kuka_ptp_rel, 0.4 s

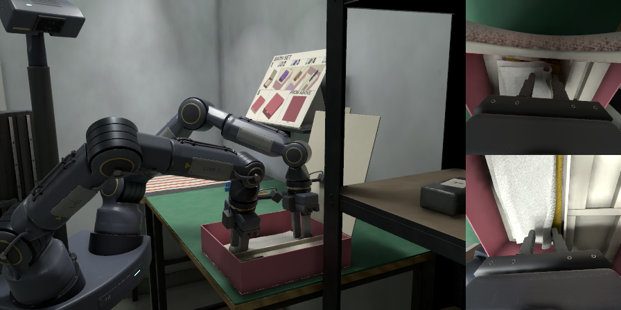R joints -9 54 32 76 -30 72 6, 481 49 846, -16 18 -97, 64 -73 -24, 34. L joints -12 50 -14 61 -6 67 46, 623 175 846, 7 -8 -99, 66 -75 11, 34. Torso joints 396. Base. Camera 755 -854 1262, -29 94 -18, 96 29 -3

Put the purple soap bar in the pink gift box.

R: PTP_REL {A1 -0.60, A2 -3.01, A3 2.34, A4 -1.89, A5 1.07, A6 5.07, A7 1.22}
L: PTP_REL {A1 -1.26, A2 -3.71, A3 -0.42, A4 -1.51, A5 -0.42, A6 5.22, A7 0.14}
L: GRIP(37.3)
